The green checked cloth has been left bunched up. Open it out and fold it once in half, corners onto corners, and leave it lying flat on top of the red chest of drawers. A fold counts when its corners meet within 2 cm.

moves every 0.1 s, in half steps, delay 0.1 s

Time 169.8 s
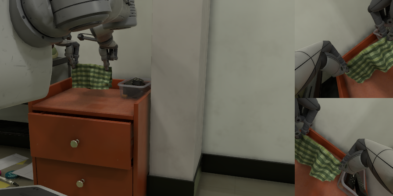C514 R457563625503598520519479596000t517543635i519556636m507549567r488547560e478503509 L419564637509598518463521409000t517458635i518444636m507451567r489453560e327519560

Rt506542477 Lt506459478
Rt506542477 Lt506459478
Rt506542477 Lt506459478
Rt506542477 Lt506459478
Rt506542477 Lt506459478
Rt506542477 Lt506459478
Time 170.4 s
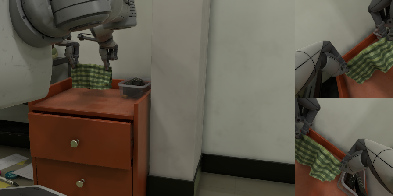C514 R457564625503598520519479596000t517543635i519556636m507549567r488547560e478503509 L419564637509598518463521409000t517458635i518444636m507451567r489453560e327519560

Rt506542477 Lt506459478
Rt506542477 Lt506459478
Rt506542477 Lt506459478
Rt506542477 Lt506459478
Rt506542477 Lt506459478
Rt506542477 Lt506459478
Rt506542477 Lt506459478
Rt506542477 Lt506459478
Rt506542477 Lt506459478
Rt506542477 Lt506459478
Rt506542477 Lt506459478
Rt506542477 Lt506459478
Rt506542477 Lt506459478
Rt506542477 Lt506459478
Rt506542477 Lt506459478
Rt506542477 Lt506459478
Rt506542477 Lt506459478
Rt506542477 Lt506459478
Rt506542477 Lt506459478
Rt506542477 Lt506459478
Rt506542477 Lt506459478
Rt506542477 Lt506459478
Rt506542477 Lt506459478
Rt506542477 Lt506459478
Rt506542477 Lt506459478
Rt506542477 Lt506459478
Rt506542477 Lt506459478
Rt506542477 Lt506459478
Rt506542477 Lt506459478
Rt506542477 Lt506459478
Rt506542477 Lt506459478
Rt506542477 Lt506459478
Rt506542477 Lt506459478
Rt506542477 Lt506459478
Rt506542477 Lt506459478
Rt506542477 Lt506459478
R500500494t506542477 L500500497t506459478
R499504493502500499500t506542477 L499504496503500500500t506459478
R499512490506500498500t506542477 L499512493506500498500t506459478
R498518486509502498500t506542477 L498518488509500498500t506459478
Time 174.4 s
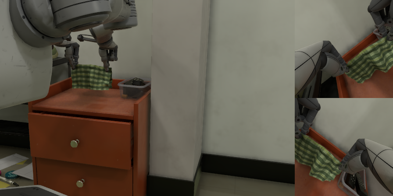C514 R457565624504597522518477596000t517543635i519556636m507549567r488547560e479503508 L419565636510597520463523410000t517458635i518444636m507451567r489453560e326520560

R500522482509500498500t506542477 L498524486509500498500t506459478
R499522480509500498500t506542477 L497524484510500497500t506459478
R499522480510500497500t506542477 L496522483510500497500t506459478
R496518477510500497500t506542477 L496518480510500497500t506459478
R497512471507500496500t506542477 L495514475509500498500t506459478e485518486
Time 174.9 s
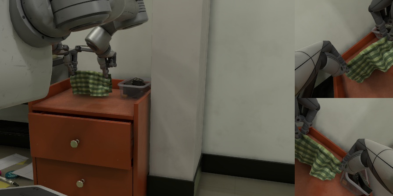C514 R457572620506595531518468593000t517543635i519556636m507549567r488547560e486501507 L418572632513595529464532412000t517458635i518444636m507451567r489453560e323528556

R494508468506500498500t506542477 L492510472509500498500t506459478
R491506468507500496500t506542477 L492506470509500498500t506459478
R494506468509500498500t506542477 L491506468509500498500t506459478
R493508467509500498500t506542477 L491506468509500498500t506459478
R493508467507502496500t506542477 L492508470507500496500t506459478
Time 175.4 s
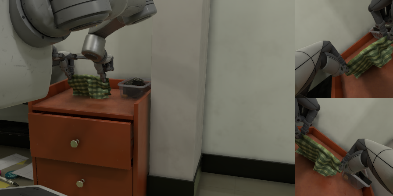C514 R455574612508592539517460590000t517543635i519556636m507549567r488547560e491497506 L416574624515592537465540415000t517458635i518444636m507451567r489453560e317532551

R492510470506502498500t506542477 L492512470507500496500t506459478
R492514470506500498500t506542477 L492514470507500499500t506459478
R494516468506500498500t506542477 L492514470507500499500t506459477
R494516468506500498500t506542477 L491516471506500498500t506459478e486516483
R491516468506500498500t506542477 L491516471506500498500t506459478
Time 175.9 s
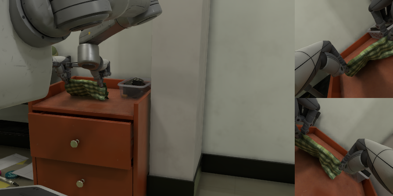C514 R453578604510589545516454587000t517543635i518556636m507549567r488547560e495498505 L414578617517589543466546418000t517458635i518444636m507451567r489453560e313537546

R491516468506500498500t506542477 L492516470507500499500t506459478
R492516470506500498500t506542477 L492516470507500499500t506459477
R494518471506500498500t506542477 L491516471506500498500t506459478
R492518472506500498500t506542477e491512502 L492518472506500498500t506459478
R492518472507500496500t506542477e475490508 L494518474506500498500t506459478
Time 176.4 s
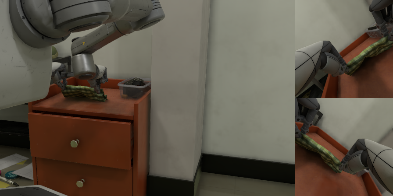C514 R450583597512586550515449585000t517543635i518556636m507549567r488547560e495501505 L412583609518586548467551421000t517458635i518444636m507451567r489453560e310543540

R494516474507500496500t506542477e458478512 L494518474506500498500t506459478
R495516475506502498500t506542477e454476513 L493518477507500499500t506459478
R495516475506502498500t506542477e454482513 L493516477507500499500t506459477
R496514477t506542477e458488512 L493514477506500498500t506459478
R496512480502500499500t506542477e471494506 L495512478t506459478
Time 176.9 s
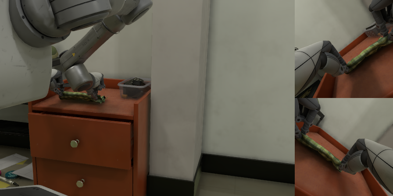C514 R449588590514583555515444581000t517543635i518556636m507549567r488547560e484495508 L410588603520582553468557424000t517458635i518444636m507451567r489453560e308549534

R496508483502500499500t506543477e481500506 L496508483t506459478
R497506484t506542477e490504503 L497506487t506459478
R497504487t506542477e493504504 L497504490t506459478
R498502491t506542477 L498502491t506459478
Rt506542477 Lt506459478
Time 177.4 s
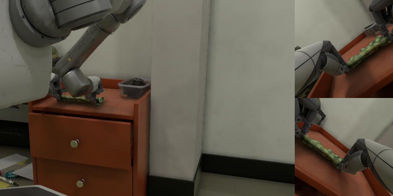C514 R448590587514582555514443581000t517543635i518556636m507549567r488547560e482495508 L409590599520582553468557424000t517458635i518444636m507451567r489453560e307550532

Rt506542477 Lt506459478
Rt506542477 Lt506459478
Rt506542477 Lt506459478
Rt506542477 L499498498t506459478
Rt506542477 Lt506459478
Rt506542477 Lt506459478
Rt506542477 L500498500t506459478
Rt506542477 Lt506459478
Rt506542477 L499498498t506459478
Rt506542477 L499498498t506459478
Rt506542477 Lt506459478
Rt506542477 Lt506459478
Rt506542477 Lt506459478
Rt506542477 Lt506459478
Rt506542477 Lt506459478
Rt506542477 Lt506459478
Rt504534483i506467481m500499502r501499502 Lt504467483i507532482m500501502r500501502
Rt500511494i501491495m500499506r501497506 Lt501489494i502508495m500502507r500503506
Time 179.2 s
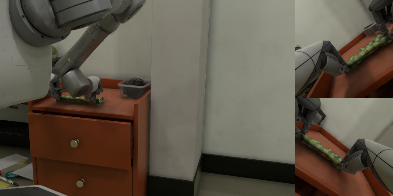C514 R448590587514582555514443581000t517543635i518556636m507549568r489547561e482495508 L409591599520582553468557424000t517458635i518444636m507452568r489453561e307550532

Rt498490499i498512500m500497509r500499507 Lt498509499i499488499m500500509r500502507
Rt498486500i498516500m500499509r500497508 Lt498514500i498483500m500499508r500501506
Rt497484501i498518500m500498505r500499506 Lt498516501i498482500m500500506r500501506
Rt499492500i499508500m500500502 Lt499508500i499492500r500501504
Rt500498500m500501502 Lt500501500i500499500
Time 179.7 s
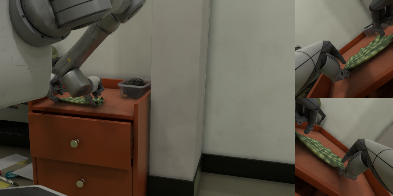C514 R448590587514582555514443581016t515528634i516574635m507546579r489543571e482495508 L409591599520582553468557424016t515472634i516426635m507453580r489457571e306550532

Rt500501500i500499500
R500496497 L500496497
Ri500499500 L500494497
R499494496 L500494497
R499494496 L500494497
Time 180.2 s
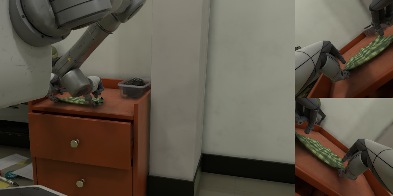C514 R448590587514582555514443581015t515528634i516573635m507547580r489544572e482495508 L409590599520582553468557424015t515471634i517427635m507453580r489457571e306550532

R499494496 L499492496
R499492496 L498492494
R498486491 L498488491
R497480487 L498480488
R496470483 L496468483
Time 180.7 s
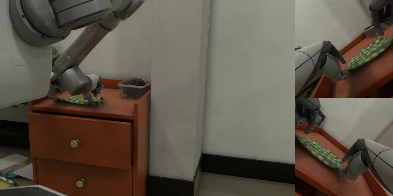C514 R447586584514582555514443581015t515528634i516573635m507547580r489544572e482492508 L408587597520582553468557424015t515471634i517427635m507453580r489457571e305549531

R495460478 L493458477e485478505
R495456478 L493456477e485474507
R494458481 L496458480e490478506
R497468487 L498466486e493484504
R498478491 L499478493e495488504
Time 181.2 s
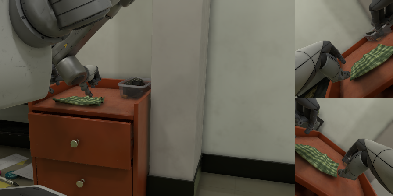C514 R446577580514582555514443581015t515528634i516573635m507547580r489544572e483482507 L407577592520582553468557424015t515471634i517427635m507453580r489457571e302543532

R499488496 L500488497
hold
hold
hold
R500500500498500501500t500497500i500502500 L500498500498500501500t500504500i500497500
R501500504495500504500t499494500i500506500 L501500504493502501500t499507500i500493500
